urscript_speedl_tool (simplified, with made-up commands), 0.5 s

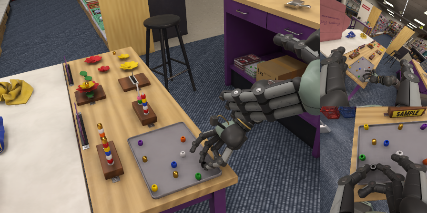R 59 639 682, -72 66 -21, -31 -4 95, 13, tips 0 -17 145, 23 49 147, 0 14 148, -23 -22 98. L 134 235 448, -63 15 76, 66 -41 63, 126, tips 0 76 145, 23 -74 147, 0 -74 147, -23 -74 147. Base. Camera 668, -7 53 85, 99 12 0

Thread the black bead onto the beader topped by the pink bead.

right: speedl(in_tool([0.079, 0.130, -0.052, 0.00, 0.00, 0.00]), a=5)
right: rq_move(255)
right: set_thumb([0.000, 0.000, 0.000])
right: set_index([0.000, 0.000, 0.000])
right: set_middle([0.000, 0.000, 0.000])
right: set_ring([0.000, 0.000, 0.000])
left: speedl(in_tool([0.000, -0.001, -0.001, 0.00, 0.00, 0.00]), a=5)
left: rq_move(0)
left: set_thumb([0.000, 0.000, 0.000])
left: set_index([0.000, 0.000, 0.000])
left: set_middle([0.000, 0.000, 0.000])
left: set_ring([0.000, 0.000, 0.000])
set_base([0.000, 0.000, 0.000])
